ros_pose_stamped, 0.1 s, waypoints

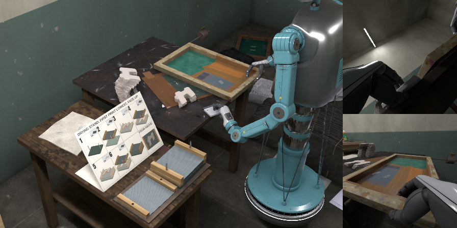R 365 -104 93, 0 63 -77, 100 1 0, 30, tips 15 24 124, 21 68 125, 4 69 125. L 355 257 69, 82 -33 -47, -44 17 -88, 10, tips 16 -36 123, 21 -60 125, 4 -62 125. Base. Camera -662 1903 1500, 50 -62 -60, -77 -63 1
right_pose: {position: {x: 0.3652, y: -0.1038, z: 0.0926}, orientation: {x: -0.662, y: -0.670, z: -0.238, w: 0.238}}
right_gripper: {position: 0.0295}
right_thumb: {thumb_x: 0.0154, thumb_y: 0.0241, thumb_z: 0.1237}
right_index: {index_x: 0.0208, index_y: 0.0684, index_z: 0.1250}
right_middle: {middle_x: 0.0038, middle_y: 0.0688, middle_z: 0.1250}
left_pose: {position: {x: 0.3554, y: 0.2567, z: 0.0693}, orientation: {x: -0.481, y: 0.709, z: -0.428, w: 0.288}}
left_gripper: {position: 0.0105}
left_thumb: {thumb_x: 0.0155, thumb_y: -0.0356, thumb_z: 0.1234}
left_index: {index_x: 0.0210, index_y: -0.0605, index_z: 0.1251}
left_middle: {middle_x: 0.0042, middle_y: -0.0617, middle_z: 0.1254}
base: {forward: 0.0000, left: 0.0000, turn_left: 0.000}

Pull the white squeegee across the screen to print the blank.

right_pose: {position: {x: 0.3650, y: -0.1042, z: 0.0914}, orientation: {x: -0.663, y: -0.668, z: -0.238, w: 0.240}}
right_gripper: {position: 0.0148}
right_thumb: {thumb_x: 0.0157, thumb_y: 0.0482, thumb_z: 0.1160}
right_index: {index_x: 0.0200, index_y: 0.0525, index_z: 0.1204}
right_middle: {middle_x: 0.0042, middle_y: 0.0599, middle_z: 0.1223}
left_pose: {position: {x: 0.3547, y: 0.2572, z: 0.0682}, orientation: {x: -0.483, y: 0.711, z: -0.423, w: 0.285}}
left_gripper: {position: 0.0000}
left_thumb: {thumb_x: 0.0185, thumb_y: -0.0646, thumb_z: 0.1094}
left_index: {index_x: 0.0202, index_y: -0.0388, index_z: 0.1157}
left_middle: {middle_x: 0.0044, middle_y: -0.0494, middle_z: 0.1197}
base: {forward: -0.0002, left: 0.0004, turn_left: 0.001}
